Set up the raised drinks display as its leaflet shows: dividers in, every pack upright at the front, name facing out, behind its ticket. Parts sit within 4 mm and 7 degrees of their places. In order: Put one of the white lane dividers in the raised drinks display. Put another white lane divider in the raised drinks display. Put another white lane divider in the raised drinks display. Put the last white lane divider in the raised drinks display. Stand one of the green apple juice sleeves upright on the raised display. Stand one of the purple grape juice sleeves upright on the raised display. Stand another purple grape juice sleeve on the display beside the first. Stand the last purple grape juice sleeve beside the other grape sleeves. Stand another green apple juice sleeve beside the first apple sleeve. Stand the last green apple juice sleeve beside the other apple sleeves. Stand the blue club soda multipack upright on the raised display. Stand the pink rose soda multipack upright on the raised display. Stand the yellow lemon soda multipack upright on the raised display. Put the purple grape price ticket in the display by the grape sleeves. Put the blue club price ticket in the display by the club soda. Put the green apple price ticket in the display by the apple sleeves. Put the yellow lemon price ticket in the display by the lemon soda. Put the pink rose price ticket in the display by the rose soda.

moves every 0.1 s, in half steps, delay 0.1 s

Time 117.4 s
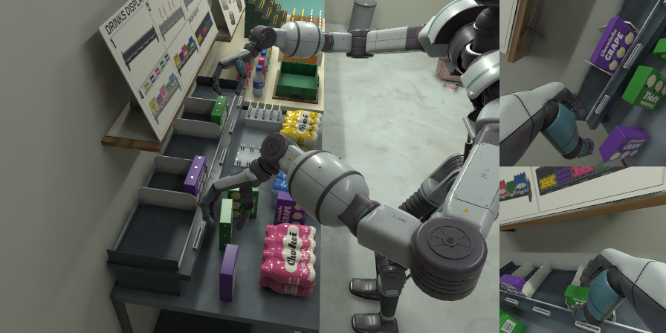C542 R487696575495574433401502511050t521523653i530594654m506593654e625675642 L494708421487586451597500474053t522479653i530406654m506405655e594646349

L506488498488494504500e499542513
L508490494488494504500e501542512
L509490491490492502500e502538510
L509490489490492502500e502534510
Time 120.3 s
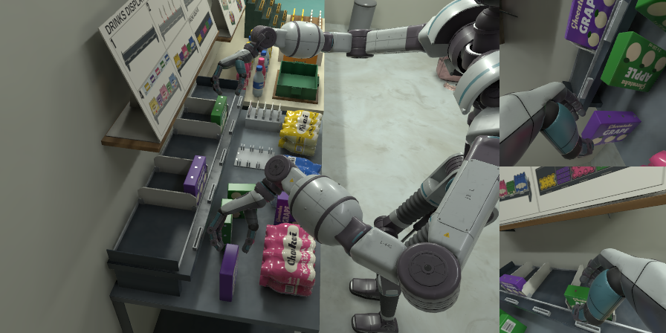C542 R487696575495574433401502511050t521523653i530594654m506593654e625675642 L498728417491578438599500486053t522479653i530406654m506405655e598670355

L497534507501502502500
L499554506
L498562501
L497566500
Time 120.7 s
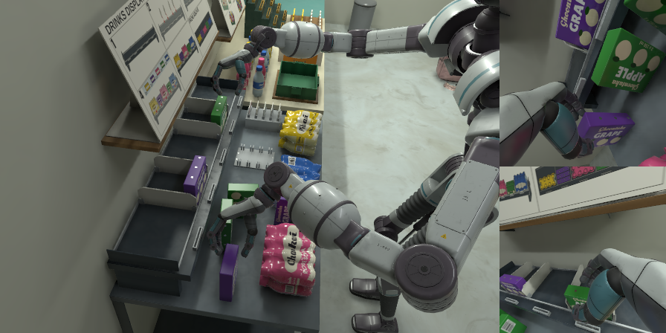C542 R487696575495574433401502511050t521523653i530594654m506593654e625675642 L498739418491578438599500485053t522479653i530406654m506405655e599674357

L500562500e502518510
L500550500
L500536500
L501520502
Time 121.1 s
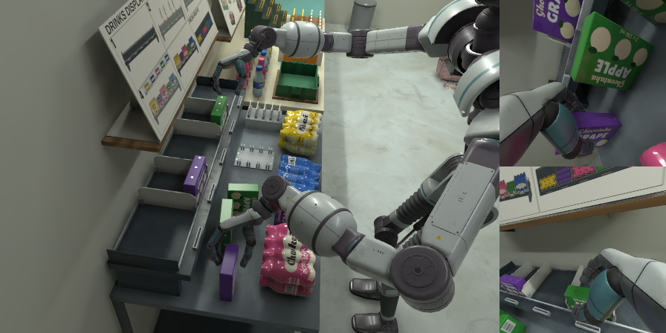C542 R487696575495574433401502511050t521523653i530594654m506593654e625675642 L497749418490578438599500485053t522479653i530406654m506405655e599678360

hold
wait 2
Lt499499500i500501500m500502500
Lt499495500i500505500m500505500
Lm500505500
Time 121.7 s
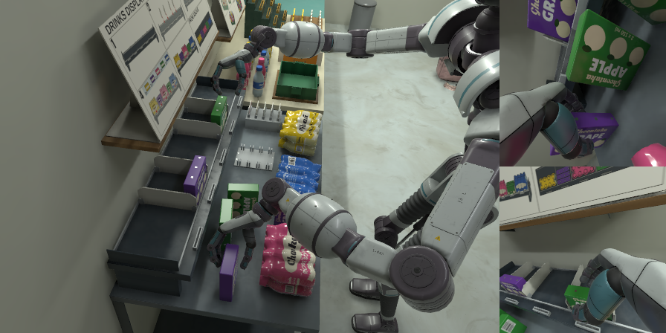C542 R487696575495574433401502511050t521523653i530594654m506593654e625675642 L498750418490578439599501485052t522478653i530406654m506406655e599678360

Lt500496500i500504500m500505500
Lt500496500i500504500m500505500
Li500504500m500505500
Lt500497500i500504500m500505500
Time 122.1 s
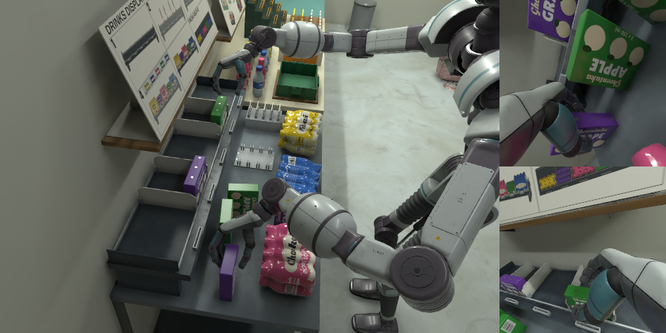C542 R487696575495574433401502511050t521523653i530594654m506593654e625675642 L498750418490578439599501485040t521473653i530412654m506413655e599678360

Lt500496500i500504500m500500499
L502502499t500496500i500504500
Lt500501500i501500500m500501500
Lt501489498i500509498m500508499
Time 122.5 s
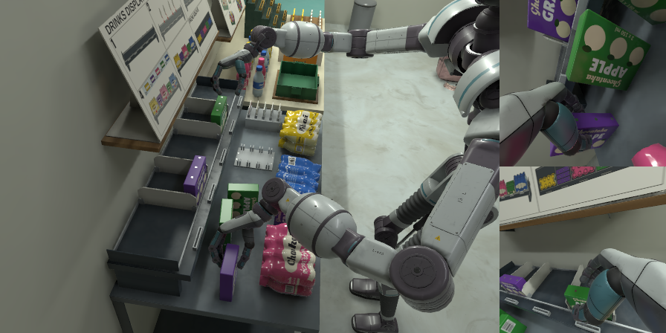C542 R487696575495574432401502511050t521523653i530594654m506593654e625675642 L498750418490578439599501485036t521470653i530414655m506413654e599678360

Lt503475493i500518495m500512497
Lt504464488i499524492m500514495
L500500500i499522493
Lt504464488i499523493m501514496
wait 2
L500480500i500523492m500514495
